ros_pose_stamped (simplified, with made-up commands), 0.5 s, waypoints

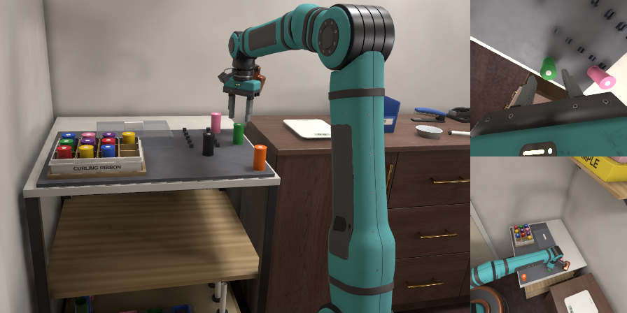R 760 -94 105, 0 1 -100, 86 51 0, 50. Camera -419 592 481, 81 -47 -35, -48 -88 6
pose: {position: {x: 0.7598, y: -0.0942, z: 0.1049}, orientation: {x: -0.497, y: -0.868, z: -0.003, w: 0.003}}
gripper: {position: 0.0502}

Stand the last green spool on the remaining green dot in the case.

pose: {position: {x: 0.7595, y: -0.0933, z: 0.0727}, orientation: {x: -0.501, y: -0.865, z: 0.000, w: -0.002}}
